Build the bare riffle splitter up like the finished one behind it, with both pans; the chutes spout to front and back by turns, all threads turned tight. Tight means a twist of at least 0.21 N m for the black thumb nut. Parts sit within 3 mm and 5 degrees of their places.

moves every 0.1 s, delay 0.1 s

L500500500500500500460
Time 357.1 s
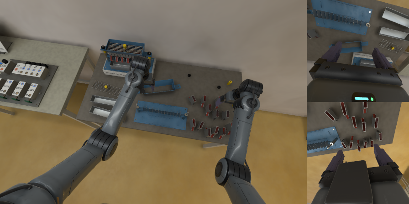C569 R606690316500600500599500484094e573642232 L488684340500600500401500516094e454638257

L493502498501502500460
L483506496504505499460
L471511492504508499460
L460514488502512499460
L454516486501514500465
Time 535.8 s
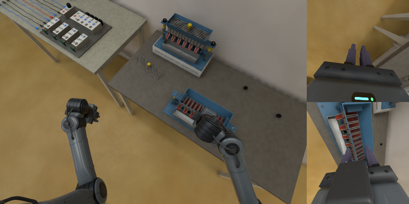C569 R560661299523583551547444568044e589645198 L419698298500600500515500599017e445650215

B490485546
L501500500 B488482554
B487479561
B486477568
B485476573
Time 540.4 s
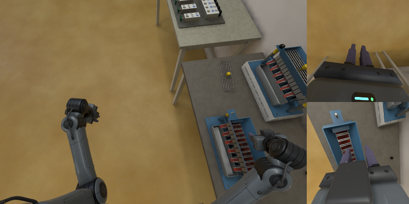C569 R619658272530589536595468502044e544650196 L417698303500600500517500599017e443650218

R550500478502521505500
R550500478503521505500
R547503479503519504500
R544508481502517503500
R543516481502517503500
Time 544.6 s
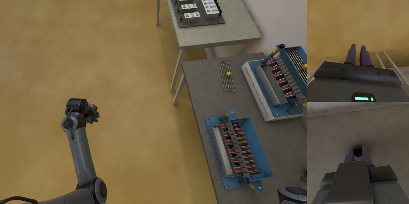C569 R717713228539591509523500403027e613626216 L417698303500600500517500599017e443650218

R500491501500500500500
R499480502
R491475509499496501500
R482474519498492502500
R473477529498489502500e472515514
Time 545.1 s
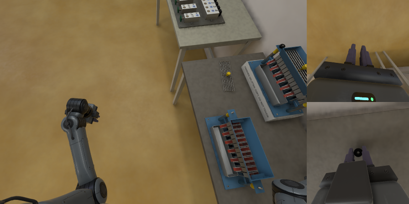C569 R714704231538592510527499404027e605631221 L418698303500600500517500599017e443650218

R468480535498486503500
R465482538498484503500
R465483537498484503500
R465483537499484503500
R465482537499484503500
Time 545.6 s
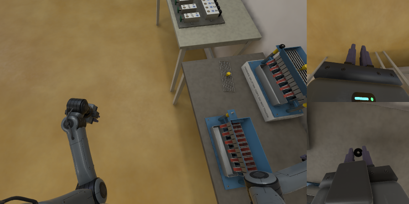C569 R698694248532594515549497413027e593637225 L417698303500600500517500599017e443650218

R464482537499484503500
R464483536499484502500
R464483536499484502505
R463482536500484502500
R463481535501484502500
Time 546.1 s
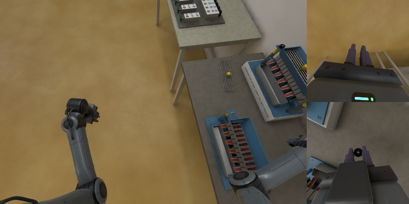C569 R678684268523595521573498431027e583641224 L417698303500600500517500599017e443650218

R463482534501484502500
R463482534500483501500
R462482534501483501500
R461482533502484501500
R460482532502484501500
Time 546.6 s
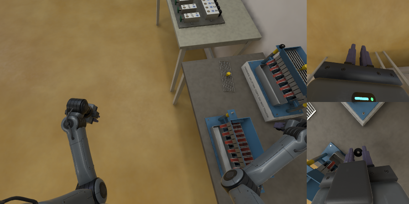C569 R656672289512595529591501460027e575643227 L417698303500600500517500599017e443650218

R461481531502484500500
R461481531502484500500
R460482530503484500500
R458483527503484500500
R455486518503486500500
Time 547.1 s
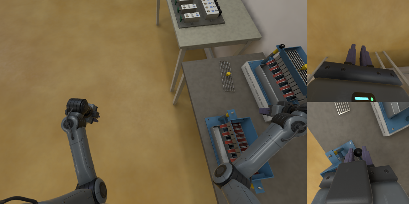C569 R634662306502593535599502489027e567642232 L418698303500600500517500599017e443650218

R452490507503487499500e477506492
R451496497503488499500e473508485
R455501491503490500500e471508482
R467507492502493500500e475506485
R482513495501496500500e484503489
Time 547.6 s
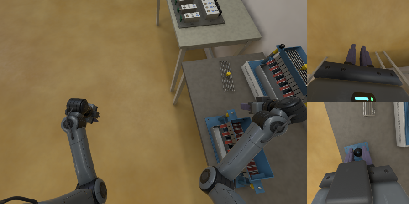C569 R608659307495591540599500511027e553646225 L417698303500600500517500599017e443650218

R493511498
hold
hold
hold
hold
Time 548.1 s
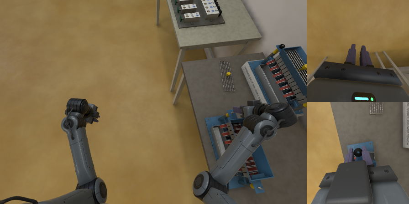C569 R605663306495591541599500514027e551646223 L417698303500600500517500599017e443650218

R501506500
R501512500
R500515500
R499514500
R500511500
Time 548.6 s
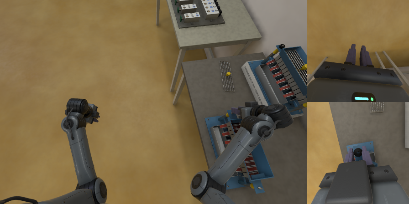C569 R605669306494591541599500514027e549646223 L417698303500600500517500599017e443650218

R501508499
R500507500
R499507500
R500508500
R500509500
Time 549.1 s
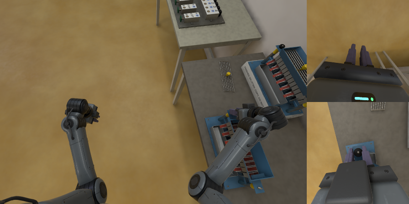C569 R606673306494591541599500514027e546646223 L417698303500600500517500599017e443650218

hold
hold
R500501500500500500510
R501501500500500500509
hold
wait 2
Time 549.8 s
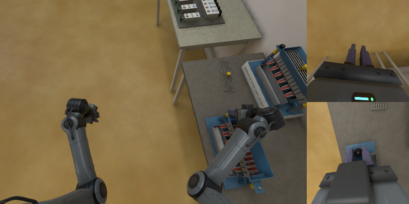C569 R606674306494591541599500513035e546646223 L417698303500600500517500599017e443650218

hold
R499498500500500500508
R499488500
R501477499
R504471496
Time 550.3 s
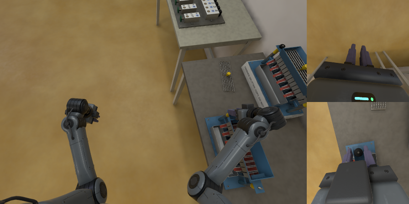C569 R605671306494591541599500513036e548646223 L417698303500600500517500599017e443650218

R507471491
R515481479
R523493467
R528499459
R530500457
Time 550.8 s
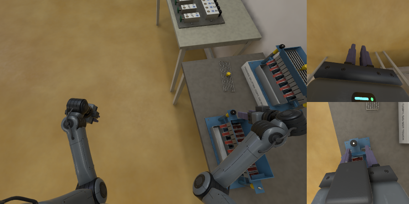C569 R614661294494591541599500513044e551647222 L417698303500600500517500599017e443650218

R530500457
R531500457e510501498
R532500456501500497500e510501498
R532501456502501495500
R531505458501501495500
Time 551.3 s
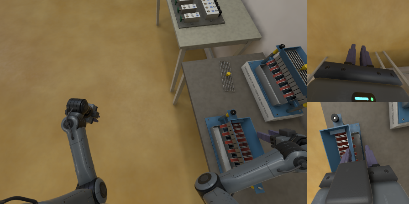C569 R631660270497591542599497513044e554647223 L418698303500600500517500599017e443650218

R531509459500501496500
R531513458
R530516458499500499500
R529517458498500499500
R529518458498502500500
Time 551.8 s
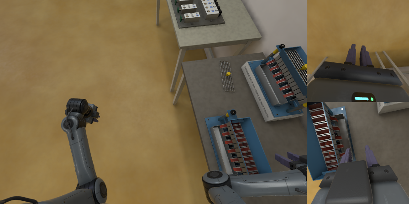C569 R647667247501590543599493513044e563646224 L417698303500600500517500599017e443650218

R529518458496510505500
R529517457493519509500
R529517456492525510500
R529518456492529508500
R530518456492531506500
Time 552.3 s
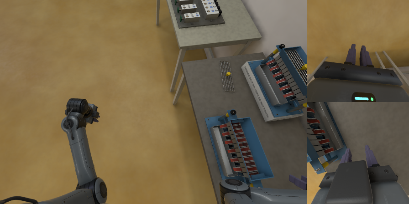C569 R663677223501594533598506482044e578646213 L418698303500600500517500599017e443650218

R530518456493532504500
R531517456494532502500
R530517457494532501500
R530517457495533500500
R531517457495533499500
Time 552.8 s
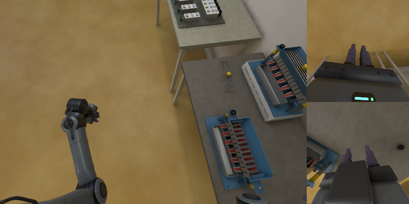C569 R680687198510598518569506428044e590643204 L417698303500600500517500599017e443650218

R531517457496533498500
R531516456497532497500
R530516456498532496500e532481503
R530517457498532495500
R527520462499529495500
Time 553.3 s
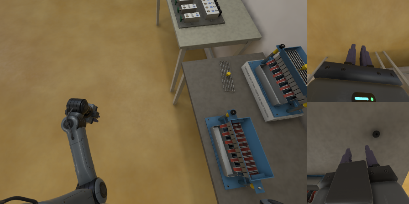C569 R695695176520598505520501402044e603636203 L417698303500600500517500599017e443650218

R522522468499524495500
R514523481499515496500
R506522493500507498500
R501514499
hold
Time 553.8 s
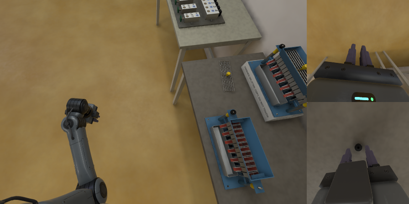C569 R705708162527596496482500402044e615626200 L417698303500600500517500599017e443650218

hold
R502506500
R504513499
R505514498
R504512499
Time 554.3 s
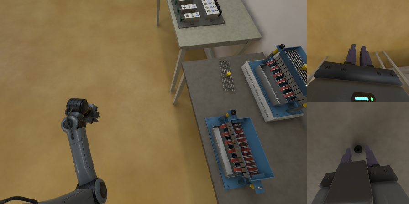C569 R706711162527596495482500402044e617624196 L417698303500600500517500599017e443650218

R502507500
hold
hold
R500500500500500500479
hold
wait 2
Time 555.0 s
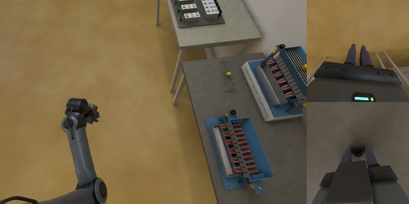C569 R707714162527596495482500402044e618623195 L417698303500600500517500599017e443650218

hold
hold
R500498501
R500489501
R499479504499498500500
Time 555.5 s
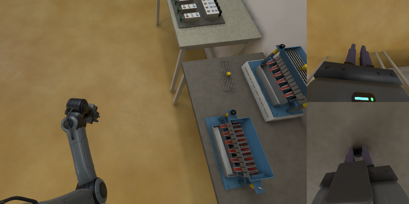C569 R707713162527596495482500402027e618624196 L417698303500600500517500599017e443650218

R494474515498495501500
R489476528498491502500
R485483540498488503500e481514523
R483489548497485504500e480514521
R482492551497483504500
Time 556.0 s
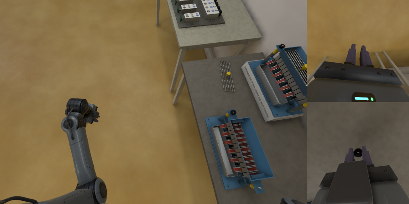C569 R703702173526597496495497400027e610630206 L417698303500600500517500599017e443650218

R481493551497483505500
R480493550497484505500
R481493550497483504500
R480493550498483504500
R479492549498483504500
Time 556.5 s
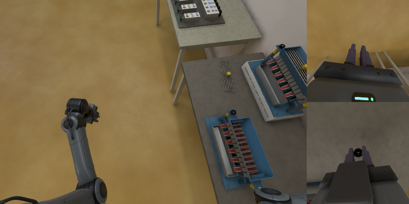C569 R692696204519598497530491405027e597639212 L417698303500600500517500599017e443650218

R479492549498483504500
R479493548498483504500
R478492548498483504500
R477492548498483504500
R477492548499482504500
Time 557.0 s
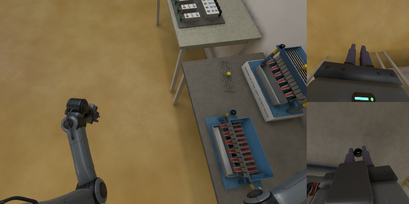C569 R681692228514599498557490418027e594641209 L417698303500600500517500599017e443650218

R477492547499482504500
R476492546499483504500e503497507
R475491546500483504500e503496510
R474491546500482504500
R473491546499482503500
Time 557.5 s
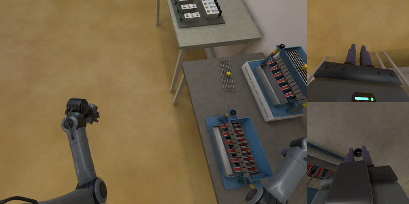C569 R667687258507600500583494444027e594640213 L418698303500600500517500599017e443650218

R472491546500482503500
R471491545501482504500
R470491544501482504500
R469491543501482503500
R468491543501482503500
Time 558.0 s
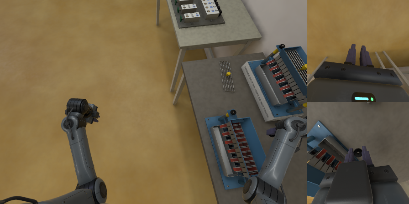C569 R652682280501600501596499473027e593639220 L417698303500600500517500599017e442650218

R467491542501482503500
R467491541501482503500
R466491540502483503500
R464491539502483503500
R462491538502482503500
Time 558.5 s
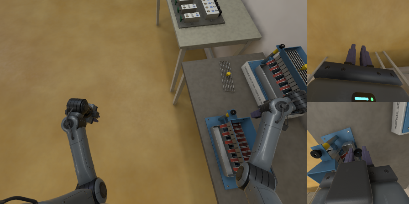C569 R634677303495600502600505507027e587636233 L417698303500600500517500599017e442650218

R460490536502482503500e487493522
R458490534503482503500e485493520
R457490531503482502500
R456491529503483502500
R454492527503483503500
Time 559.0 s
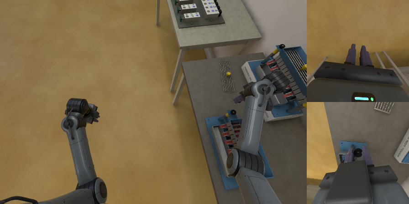C569 R609671325489599504589508544027e577632246 L417698303500600500517500599017e442650218

R453491526503483503500
R453491524503484502500
R452491523504484502500
R451492521504484503500
R450491520504484503500
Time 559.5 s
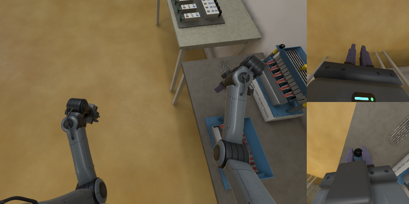C569 R586667337484599505573508568027e567630252 L417698303500600500517500599017e443650218

R450491519504484502500
R449492518504485502500
R449492518504485502500
R449492517504485502500
R450491516504486502500
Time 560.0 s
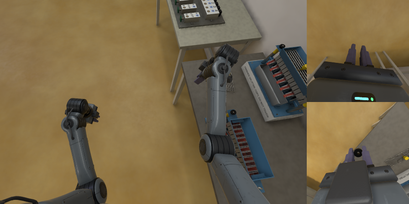C569 R558662348478597506549506587027e553625258 L417698303500600500517500599017e443650218

R453492514504486502500
R463494512504489501500
R475496508503493501500
R488497504502496501500
R496499501
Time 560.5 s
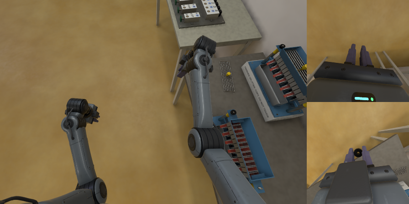C569 R535659355474596508527500596027e543619263 L417698303500600500517500599017e443650218

hold
hold
hold
B499501495
B498502488
B496503479
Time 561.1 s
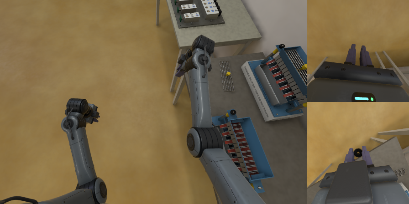C569 R535658355473596508528500596027e543619261 L418698303500600500518500598017e442650218

B495505471
B494506463
B492507455
B491508448
B490509442
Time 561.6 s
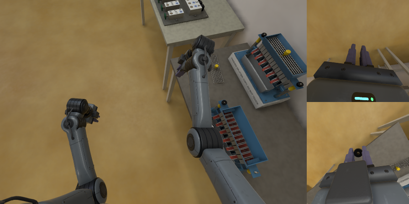C569 R537659353473596508528500596027e544620260 L420699302500600500518500598017e444651217

B489510436
B488511431
B487512427
B487513424
B487513422
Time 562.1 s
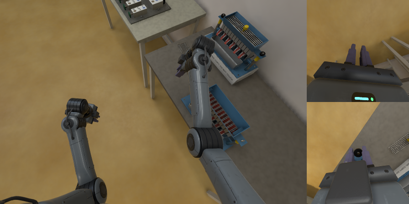C568 R540659351474596509532500595027e543619255 L420699305500600499523501597017e440650220

B487513420
B486513419
B486513420
B487512422
B487512424
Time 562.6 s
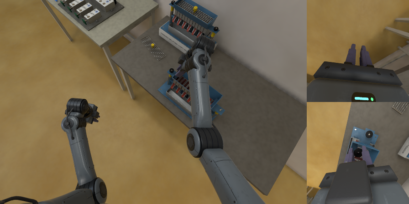C568 R541661349474596510533500594027e544622254 L421701304500600499523501597017e440653219

B488512427
B488511431
B489510436
B490509441
B491509448
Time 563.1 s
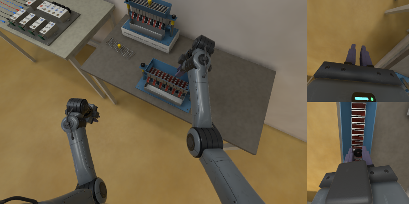C569 R542662347473596509531500595027e546622252 L423701299500600499521501598017e444653214

B492507455
B493506463
B495505470
B497503478
B498502487
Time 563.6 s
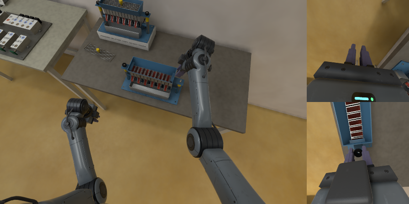C569 R535663350473596508529500596027e541623257 L417702300500600499519501598017e440654215

hold
hold
hold
hold
hold
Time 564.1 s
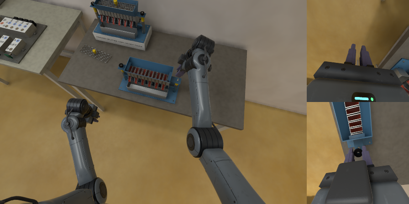C569 R532663351473596508527500596027e540623259 L416702299500600500517500599017e441654214

hold
R501505500
R502510500
R502511500
R501509500500501500500
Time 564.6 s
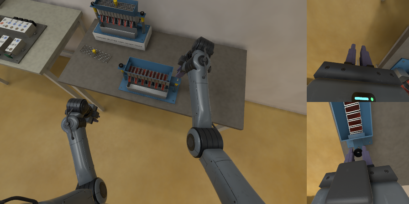C569 R533666351473596508527500596027e540624258 L416702299500600500517500599017e440654214

R500506500
R500502500
hold
hold
R501505500
R501511500499499499500
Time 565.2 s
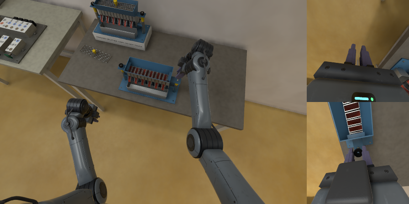C569 R533668351473596508528500596027e540624258 L416702299500600500517500599017e440654214

R500514500
R500514501
R500512500
R500509499
R500507500
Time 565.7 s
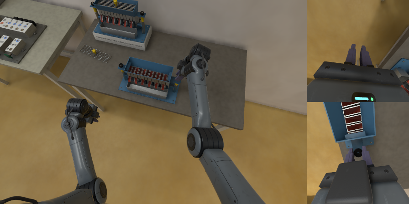C569 R533675351474596507527501596027e541624258 L416702299500600500517500599017e440654214

R500507500
R500507500
R500507500
R500504500
hold
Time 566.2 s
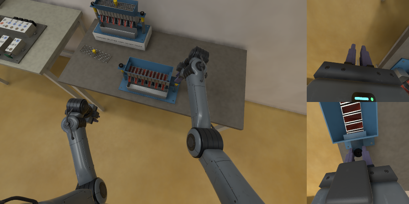C569 R533678351474596507527501596027e541624258 L416702299500600500517500599017e440654214

R500500500
hold
R500500500500500500510
hold
hold
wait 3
